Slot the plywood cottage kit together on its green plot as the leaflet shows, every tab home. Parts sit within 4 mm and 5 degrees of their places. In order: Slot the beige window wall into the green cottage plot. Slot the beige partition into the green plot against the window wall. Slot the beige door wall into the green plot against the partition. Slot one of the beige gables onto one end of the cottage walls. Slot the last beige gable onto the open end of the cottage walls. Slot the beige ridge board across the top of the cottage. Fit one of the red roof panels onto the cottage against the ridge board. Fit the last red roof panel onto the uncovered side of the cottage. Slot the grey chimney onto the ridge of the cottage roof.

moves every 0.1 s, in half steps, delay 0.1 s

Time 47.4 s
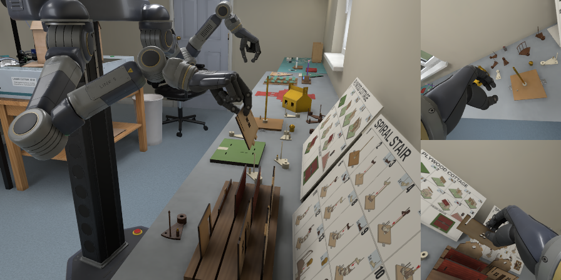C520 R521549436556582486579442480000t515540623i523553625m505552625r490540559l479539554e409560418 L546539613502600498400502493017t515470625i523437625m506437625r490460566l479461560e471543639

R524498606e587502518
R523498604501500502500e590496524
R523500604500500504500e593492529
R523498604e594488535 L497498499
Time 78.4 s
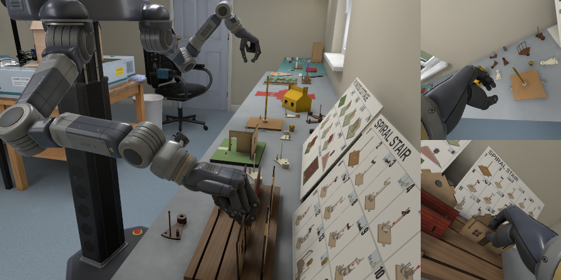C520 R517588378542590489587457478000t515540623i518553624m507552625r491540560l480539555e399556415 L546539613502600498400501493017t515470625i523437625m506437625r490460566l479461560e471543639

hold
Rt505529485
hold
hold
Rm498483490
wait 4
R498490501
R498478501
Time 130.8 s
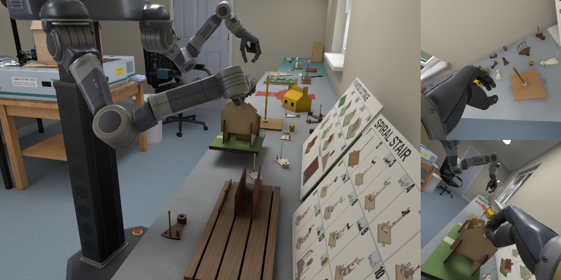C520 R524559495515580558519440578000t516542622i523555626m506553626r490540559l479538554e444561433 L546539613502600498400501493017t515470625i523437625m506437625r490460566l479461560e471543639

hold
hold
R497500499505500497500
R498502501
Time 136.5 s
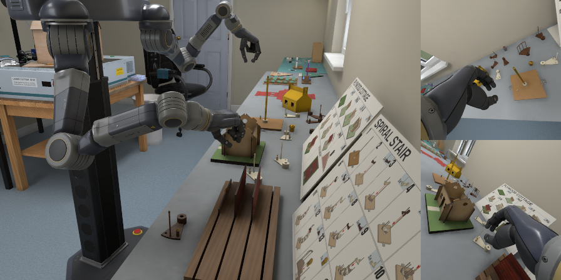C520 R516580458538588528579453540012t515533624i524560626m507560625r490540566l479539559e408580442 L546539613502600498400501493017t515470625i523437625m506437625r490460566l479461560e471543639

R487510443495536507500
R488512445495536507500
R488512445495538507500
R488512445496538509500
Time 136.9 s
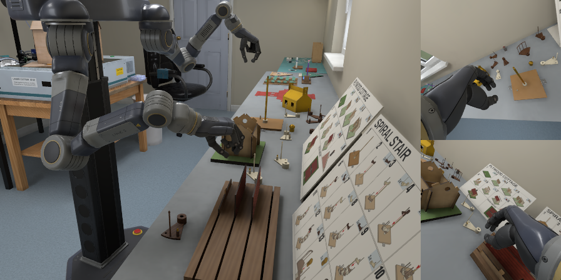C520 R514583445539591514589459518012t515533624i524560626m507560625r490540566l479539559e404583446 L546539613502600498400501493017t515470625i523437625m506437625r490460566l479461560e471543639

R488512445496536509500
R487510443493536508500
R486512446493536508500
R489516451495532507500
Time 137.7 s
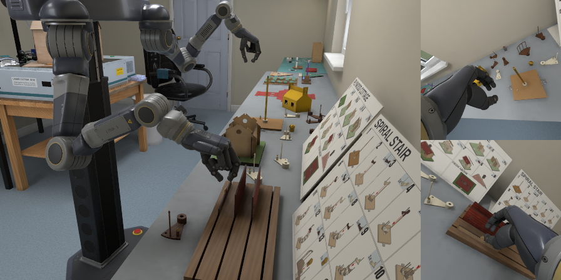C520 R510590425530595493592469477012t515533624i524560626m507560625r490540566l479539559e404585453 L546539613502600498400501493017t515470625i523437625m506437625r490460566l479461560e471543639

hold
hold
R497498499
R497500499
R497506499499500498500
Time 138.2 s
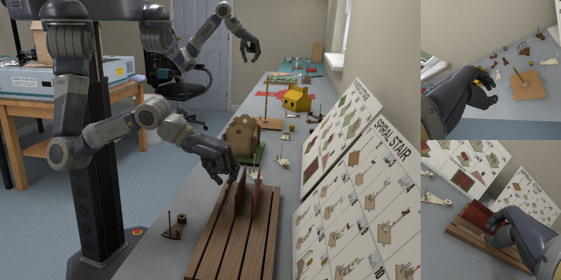C520 R509591424530595492592469477012t515533624i524560626m507560625r490540566l479539559e403585453 L546539613502600498400501493017t515470625i523437625m506437625r490460566l479461560e471543639

R498516501500500496500
R498526501500500496500
R498532501
R499530498499500498500e492504514
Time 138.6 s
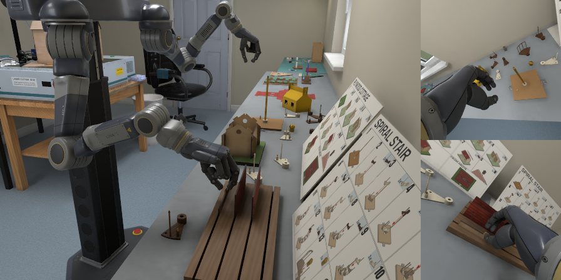C520 R510596424532594492591467477012t515533624i524560626m507560625r490540566l479539559e402587458 L546539613502600498400501493017t515470625i523437625m506437625r490460566l479461560e471543639

R499524498
R497514499
hold
Rt500499501
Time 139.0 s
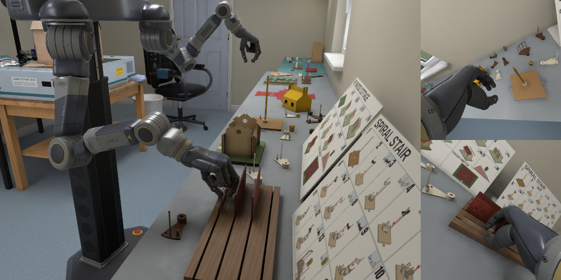C520 R510599424533594491591466477011t515534624i524560626m507560625r490540566l479539559e401587460 L546539613502600498400501493017t515470625i523437625m506437625r490460566l479461560e471543639

hold
hold
Rt500503500i500494499m500495500
Rt500504500
Ri500494500
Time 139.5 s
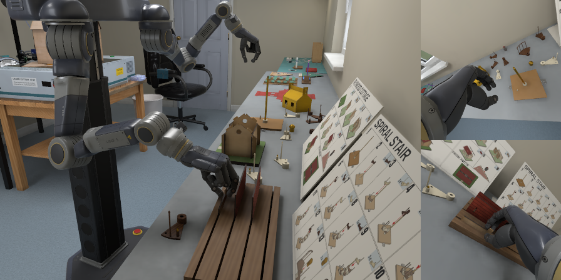C520 R510599424533594492591466477005t515537624i524556625m507557625r490540566l479539559e401587460 L546539613502600498400501493017t515470625i523437625m506437625r490460566l479461560e471543639

Rt500503500i500495500m500495500
Rt500499500i499495500m500495500
Rt500500499i499498500m499500500
Rt501514495i498493497m499495497r500500499l500500499
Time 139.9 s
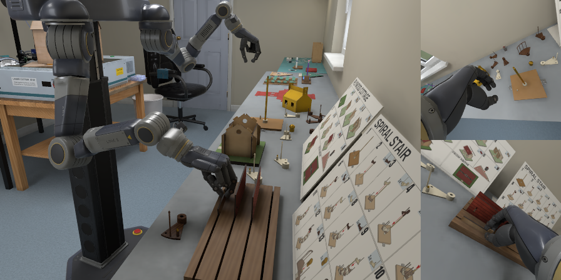C520 R510599424533594491591466477001t515537624i524553626m507553626r490540566l479539559e401587460 L546539613502600498400501493017t515470625i523437625m506437625r490460566l479461560e471543639

Rt503527488i497488494m499490493r500500497l500500497
R497500499t504533483i496484492m499486491l501500497
Rt504531484r500500497
Rt504531484m499486492r500500497l501501498
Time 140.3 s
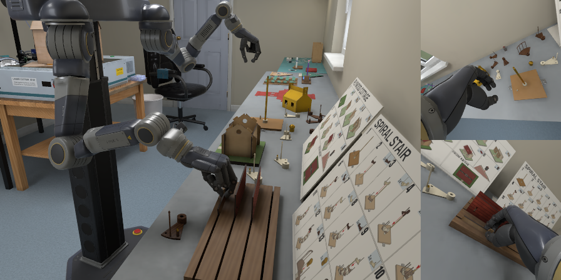C520 R510600424533594492591466477000t516540623i526552625m504553624r490540563l479539557e401587460 L546539613502600498400501493017t515470625i523437625m506437625r490460566l479461560e471543639

Rm501486492l500500498
Rr500500497l500500498
Rl501498499
Ri492484492
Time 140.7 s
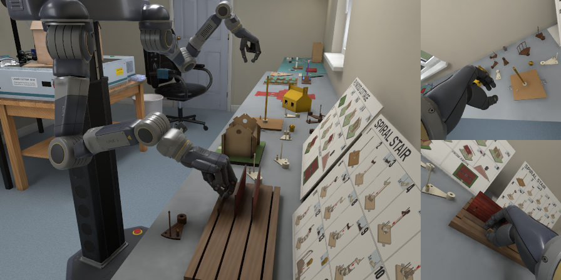C520 R510600424533594491591466477000t516540623i527552625m505552624r490540560l479539554e401587460 L546539613502600498400501493017t515470625i523437625m506437625r490460566l479461560e471543639

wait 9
R498498501
R498490501
R498480501
R499468498
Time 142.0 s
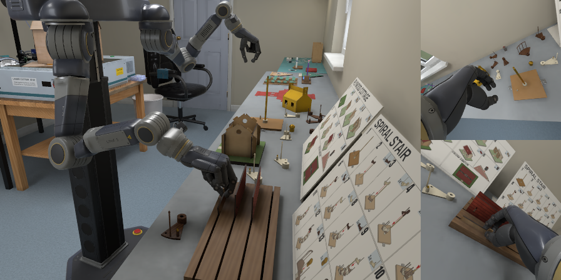C520 R510598424533594492591466477000t517540623i528552625m505552624r490540559l480538554e402587459 L546539613502600498400501493017t515470625i523437625m506437625r490460566l479461560e471543639

R498460496
R496460497
R497464499
R497476499
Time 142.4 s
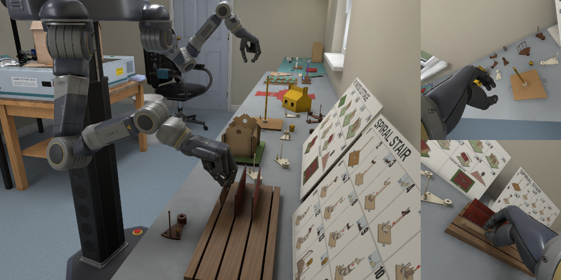C520 R510590424533594491591466477000t517540623i528551625m505553624r490540559l480538554e403586454 L546539613502600498400501493017t515470625i523437625m506437625r490460566l479461560e471543639

hold
hold
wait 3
R497502499
hold
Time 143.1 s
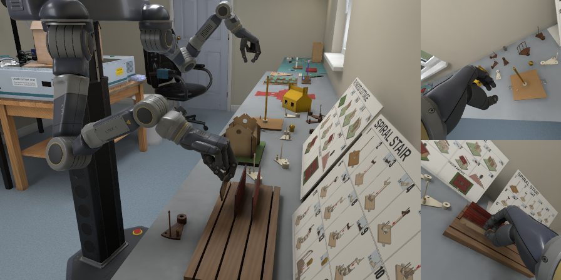C520 R510588424533594491591466477000t517540623i528551625m505553624r490540559l480538554e403586453 L546539613502600498400501493017t515470625i523437625m506437625r490460566l479461560e471543639

hold
hold
R501490511
R504478528501500502500
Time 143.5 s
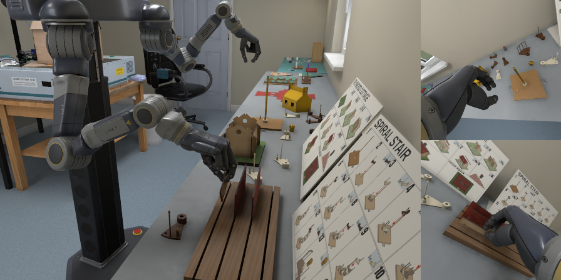C520 R510588425533594492591466477000t517540623i528551625m505553624r490540559l480538554e403585453 L546539613502600498400501493017t515470625i523437625m506437625r490460566l479461560e471543639

R508464548502502504500
R511452567502502504500
R514442576502502504500e543480458
R515440581503502505500
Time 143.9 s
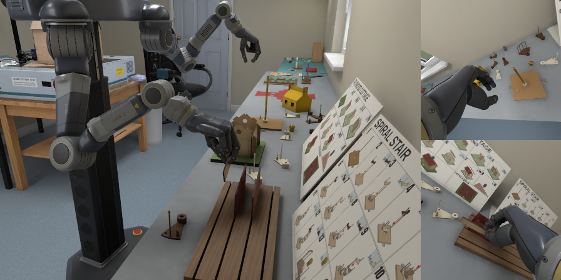C520 R513578439530595492592469475000t517540623i528551625m505553624r490540559l480538554e410583447 L546539613502600498400501493017t515470625i523437625m506437625r490460566l479461560e471543639

R516440583503500505500
R516442583503500505500
R516452587501502506500
R516466592502502504500
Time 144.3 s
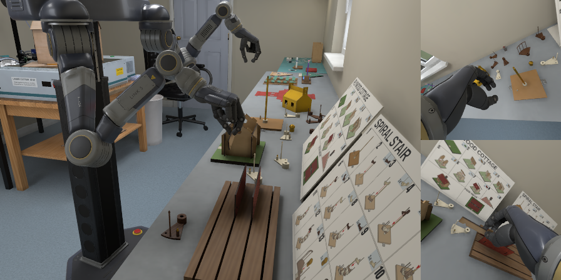C520 R517566458526596493593473474000t517540623i528551625m505553624r490540559l480538554e427575440 L546539613502600498400501493017t515470625i523437625m506437625r490460566l479461560e471543639

R518482595502502504500e576468509
R519492597503500505500e574470519
R518498600503500505500e573472533
R518500600502502504500e570474541
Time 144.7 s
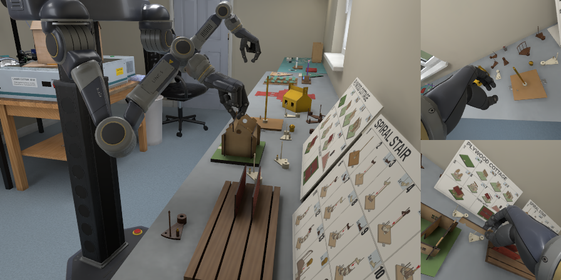C520 R522564480522597495593477473000t517540623i528551625m505553624r490540559l480538554e444569444 L546539613502600498400501493017t515470625i523437625m506437625r490460566l479461560e471543639

R519498601502502504500e568472549
R518500600502500504500e560472556
R516504592503500505500e550474557
R514512579503502505500e538480552
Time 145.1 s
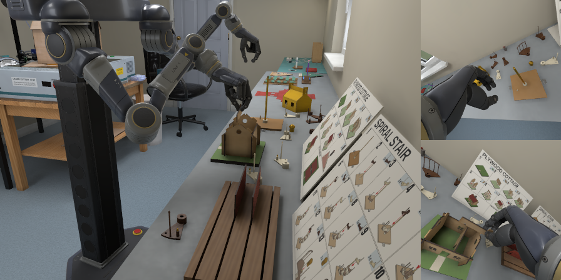C520 R526564502519598496594481471000t517540623i528551625m505553624r490540559l480538554e458563456 L546539613502600498400501493017t515470625i523437625m506437625r490460566l479461560e471543639

R509520554502502504500
R504526532502500504500
R500522513
R496512502
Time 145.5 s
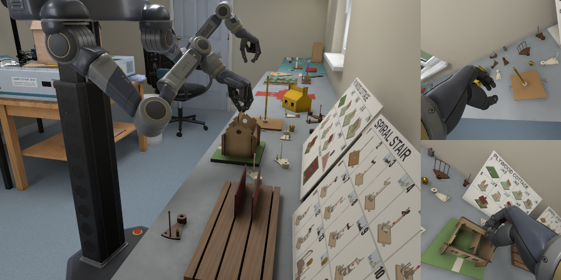C520 R528569511516599497594484470000t517540623i528551625m505553624r490540559l480538554e460562462 L546539613502600498400501493017t515470625i523437625m506437625r490460566l479461560e471543639

R496506497
hold
hold
hold
hold
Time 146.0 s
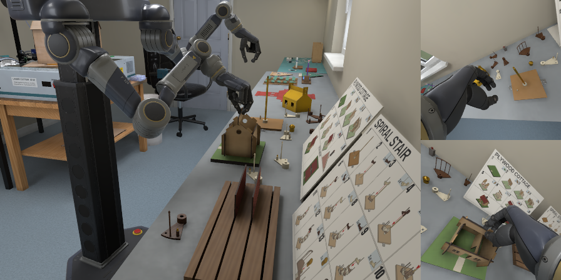C520 R528570511516599497594484470000t517540623i528551625m505553624r490540559l480538554e459563461 L546539613502600498400501493017t515470625i523437625m506437625r490460566l479461560e471543639

hold
R497496499
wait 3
R499500498498502501500
R502500499498504501500
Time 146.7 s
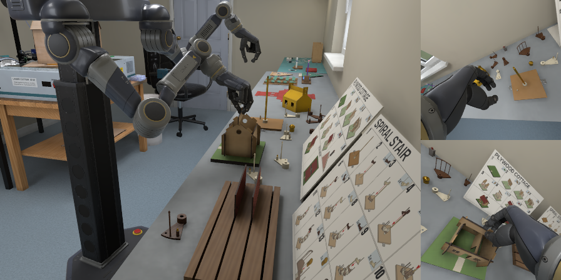C520 R528570511516599497594484470000t517540623i528551625m505553624r490540559l480538554e460563462 L546539613502600498400501493017t515470625i523437625m506437625r490460566l479461560e471543639

R503500501
R500500500
R497500499499500498500
R496502500
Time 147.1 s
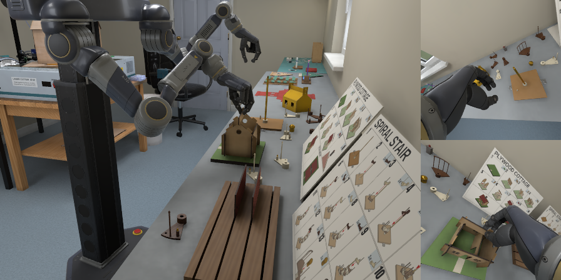C520 R529570511515599496594484469000t517540623i528551625m505553624r490540559l480538554e460562462 L546539613502600498400501493017t515470625i523437625m506437625r490460566l479461560e471543639

R497504499
R497506499
R496508497
R497508499
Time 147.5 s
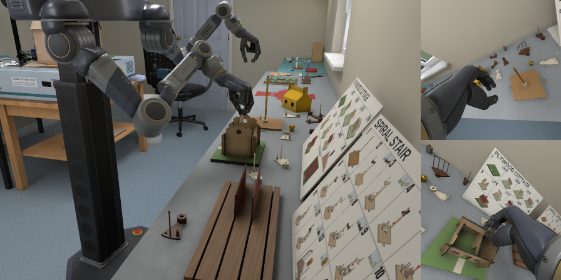C520 R529572511516599495594484469000t517540623i528551625m505553624r490540559l480538554e459563462 L546539613502600498400501493017t515470625i523437625m506437625r490460566l479461560e471543639

R497508499
R497508499
R498506496
hold
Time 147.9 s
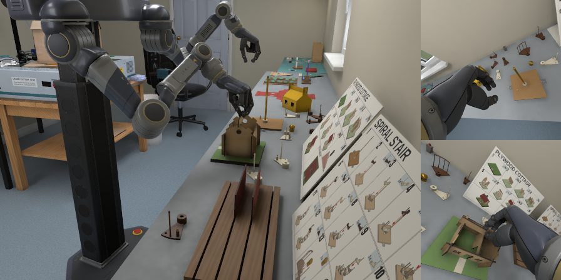C520 R529573511516599495594484469000t517540623i528551625m505553624r490540559l480538554e459564462 L546539613502600498400501493017t515470625i523437625m506437625r490460566l479461560e471543639

hold
R497500499
hold
R497506499
R497510499
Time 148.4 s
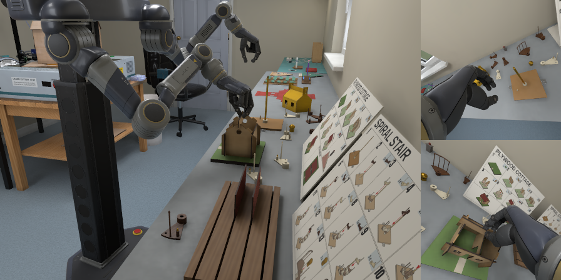C520 R529574511516599495594484469000t517540623i528551625m505553624r490540559l480538554e459564462 L546539613502600498400501493017t515470625i523437625m506437625r490460566l479461560e471543639

R497512499
R497512499
R497516499
R497520499
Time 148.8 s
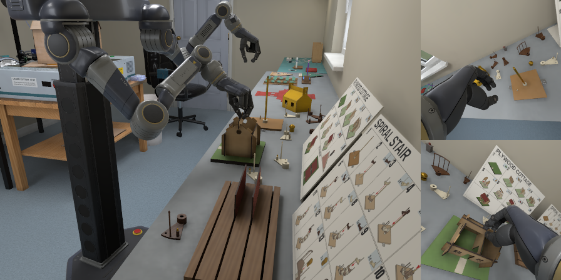C520 R529574511517598495593483469000t516540623i528551625m505553624r490540559l480538554e458565462 L546539613502600498400502493017t515470625i523437625m506437625r490460566l479461560e471543639

R499522498
hold
hold
R499516498t501517493i496492496m500493496l499500500 L501500493499496503500t500502500i500498500m500498500
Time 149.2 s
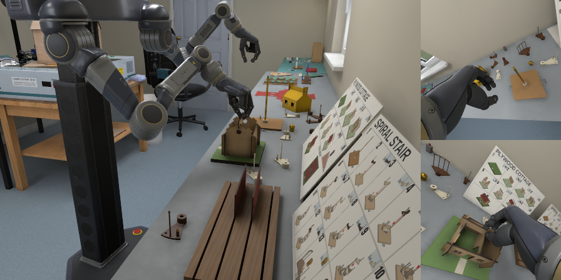C520 R529575511517598496593482469000t516540623i528551625m505553624r490540559l480538554e458565462 L546539613502600498400502493017t515470625i523437625m506437625r490460566l479461560e471543639

R497512499t500499500i500499500m500499500l500500501 L500502487497492506500
R497510499t500498500i500501500m500501500l501500500 L499504478493484513500m500498500
R497504499t500497500i500503500m500502500l501500500 L499504469492478518500
Rt500497500i500504500m500504500 L497504465491476521500e528458505
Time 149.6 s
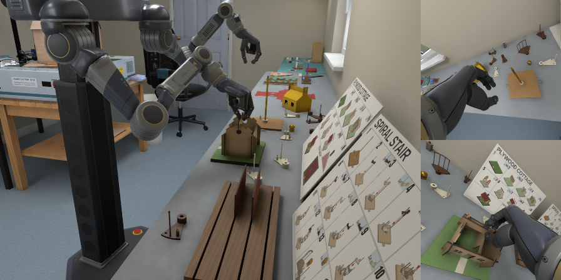C520 R529576511515599495594484469002t516537624i528553625m505554624r490540559l479538554e458565462 L546540608493600494402492482021t514471625i523435625m506435625r490460566l479461560e476540638

R496494497500500500500t500495500i501511500m500507500r500500502l500500501 L494504464489474522500e519446510
Rt500494500i498508500r500501503l500500502 L492504465489474522500e516440509
R497494499t499497500r500500504l500501504 L494506464489474522500e517440507
R497488499t499499501i496501501m501502501r500501503 L495508462489474522500e516442505
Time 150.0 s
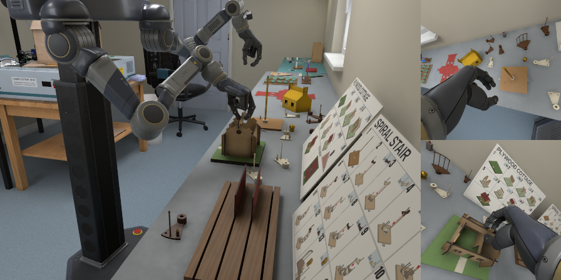C520 R529575511515599495594484469015t516531624i527562625m505561624r491540562l479538556e458565462 L544542600478596483411473464021t515471625i523435625m506435625r490460566l479461560e480528640

R497474499r499500503l500501503 L497508461489474522500e520442498
R497456495499500498500i498500500r500500502 L495508457489472522500e520442496
R496442489498498496500r500500502 L493510454488474520500e521448493
R492448465500498496500 L492510452488474520500e521452488
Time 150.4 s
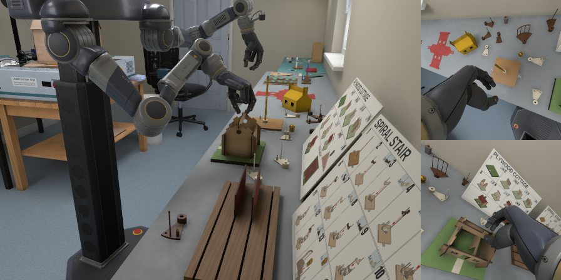C520 R529566509516599495594483469015t515532625i524562625m506562625r490540565l479539559e461561462 L543544590467589470426455450021t515471625i523435625m506435625r490460566l479461560e484515639

R491460437499498494500e490496457 L493508449487474523500e522450486
R488480411499498494500e469510439 L492510447489474522500e523452483
R486492396499498494500 L494510451489474522500e521458484
R486498391499498494500 L494508455488472520500e516460484
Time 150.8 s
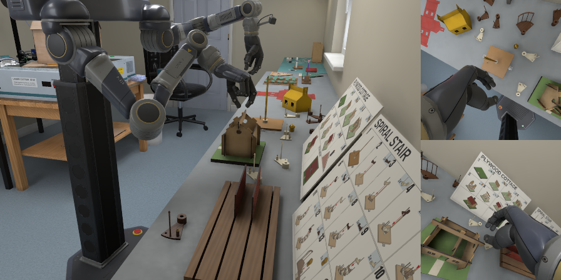C520 R527561491521598494593478471015t515532625i524562625m506562625r490540566l479539559e455563450 L542546579460580455446439442021t515471625i523435625m506435625r490460566l479461560e489505636

R486500391497498495500 L493508463488472520500e518474483
R485500390497498495500 L492508465489474522500e522500486
R486500391499498494500 L494508464489474522500e525514487
R486510391498498492500 L492510465489474522500e521516488
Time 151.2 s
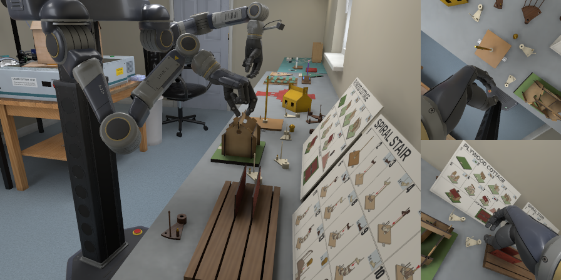C520 R524561467525596493593474473015t515532625i524562625m506562625r490540566l479539559e440569439 L541548570459568440470427438021t515471625i523435625m506435625r490460566l479461560e493502633

R487520393498498492500 L492510465489474522500e518518490
R486532399499498494500 L492508465489476522500e516518491
R486544400497498495500 L493508470490478519500
R487550402496498493500 L495506478493484513500
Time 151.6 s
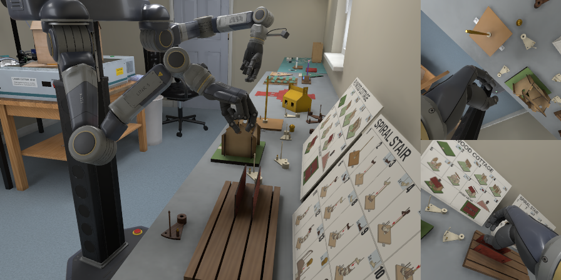C520 R522568444530595492592469475015t515532625i524562625m506562625r490540566l479539559e422576438 L540550562461556427494419441021t515471625i523435625m506435625r490460566l479461560e496506631

R488550404498498492500 L497502486496488509500
R489550413499500494500 L496500493
R489548426499500494500 L496500497
R490538453
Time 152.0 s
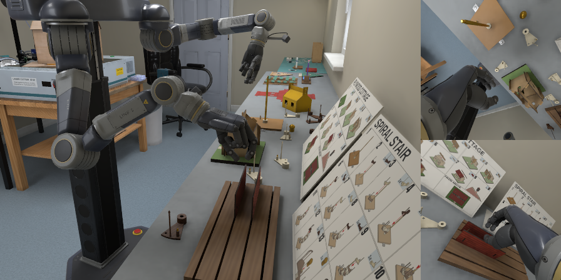C520 R520579425535593491590464476015t515532625i524562625m506562625r490540566l479539559e411580443 L540550560463553424501418442021t515471625i523435625m506435625r490460566l479461560e497507631

R495526478499500498500
R498512492
hold
L497498499
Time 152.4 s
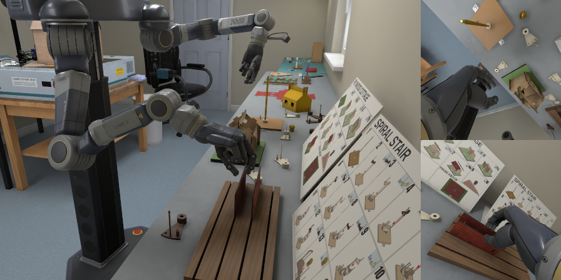C520 R519583422536593491590463476015t515532625i524562625m506562625r490540566l479539559e409581444 L540550560462553424501418442021t515471625i523435625m506435625r490460566l479461560e497507631

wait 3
R498500501
R499500503
hold
hold
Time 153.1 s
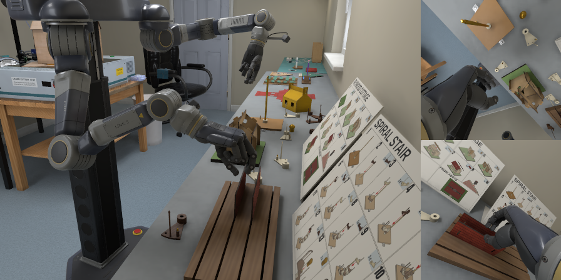C520 R519583422536593491590463476015t515532625i524562625m506562625r490540566l479539559e410581444 L540550560462553424501418442021t515471625i523435625m506435625r490460566l479461560e497507631

hold
R497506499
R497514499499498498500
R497524499e489504506
R497530499500500500500
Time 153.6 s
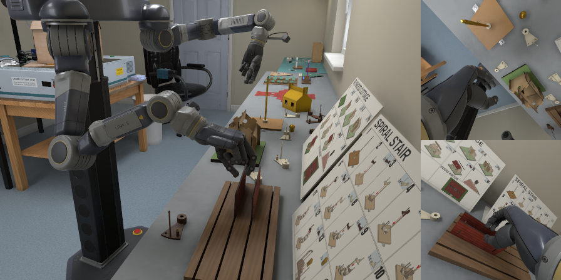C520 R519585422536593491590462477015t515532625i524562625m506562625r490540566l479539559e408582445 L540550560462553424501418442021t515471625i523435625m506435625r490460566l479461560e497507631

R497526499
R497520499
R497512499
hold
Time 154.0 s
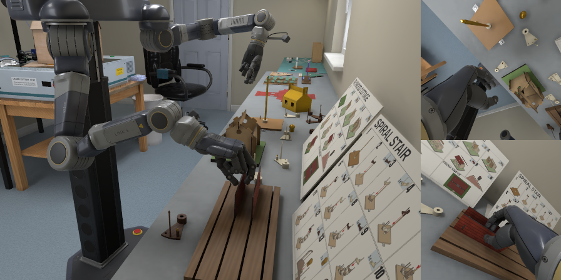C520 R519591422536593491590463477015t515532625i524562625m506562625r490540566l479539559e407583448 L540550560462553424501418442021t515471625i523435625m506435625r490460566l479461560e497507631

hold
hold
Rt500506500i500496500m500495500
hold
Rt500506500i500495500m500495500
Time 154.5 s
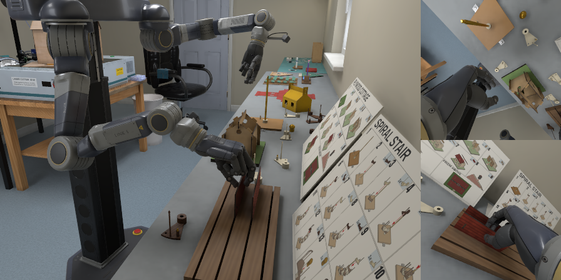C520 R519591422536593491590463477008t515536625i524559625m506559626r490540566l479539559e407583448 L540550560462553424501418442021t515471625i523435625m506435625r490460566l479461560e497507631

Rt500506500i499495500m500494500
Rt500505500i499495500m500495500
Ri500495500m500494500
Rt501508497i500497499m499496498
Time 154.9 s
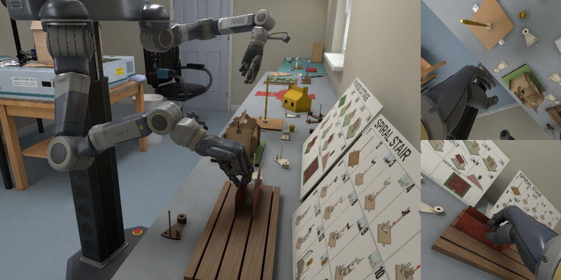C520 R519591422536593491590463477001t515539625i524555626m507555627r490540566l479539559e407583448 L539550560462553424501418442021t515471625i523435625m506435625r490460566l479461560e497507631

Rt502522491i498492496m499491494r500500498l500501498
Rt504533483i496487493m498485490r500500497l501500497
Rt505536481i496484492m498483490
Rt505534482r500500497l501500497
